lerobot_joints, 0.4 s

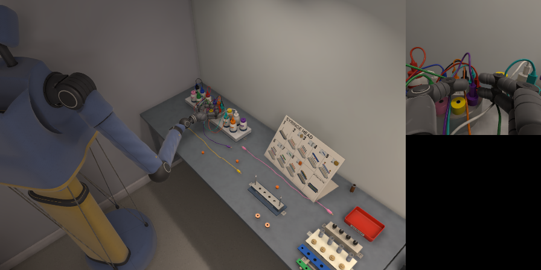R joints -7 31 -12 91 48 -18 120, 740 -677 129, 77 -63 -7, -64 -77 -3, 16, tips 0 -20 158, 15 19 160, -15 18 160. Torso joints 927. Base. Camera -764 -1083 1402, 67 24 -70, 23 -97 -10
{"j1.pos": -6.6, "j2.pos": 31.3, "j3.pos": -11.9, "j4.pos": 91.0, "j5.pos": 47.8, "j6.pos": -18.5, "j7.pos": 119.9, "grip.pos": 11, "thumb_x.pos": 0.0, "thumb_y.pos": -20.5, "thumb_z.pos": 158.2, "index_x.pos": 15.2, "index_y.pos": 18.6, "index_z.pos": 159.8, "middle_x.pos": -15.2, "middle_y.pos": 18.3, "middle_z.pos": 159.8, "t1.pos": 927.0, "forward.pos": 0.0, "left.pos": 0.0, "turn_left.pos": 0.0}

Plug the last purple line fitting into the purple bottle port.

{"j1.pos": -7.0, "j2.pos": 32.7, "j3.pos": -11.8, "j4.pos": 94.2, "j5.pos": 48.5, "j6.pos": -22.0, "j7.pos": 118.2, "grip.pos": 12, "thumb_x.pos": 0.0, "thumb_y.pos": -21.5, "thumb_z.pos": 158.2, "index_x.pos": 15.2, "index_y.pos": 19.1, "index_z.pos": 160.0, "middle_x.pos": -15.2, "middle_y.pos": 20.3, "middle_z.pos": 159.8, "t1.pos": 928.0, "forward.pos": 0.0, "left.pos": 0.0, "turn_left.pos": 0.0}
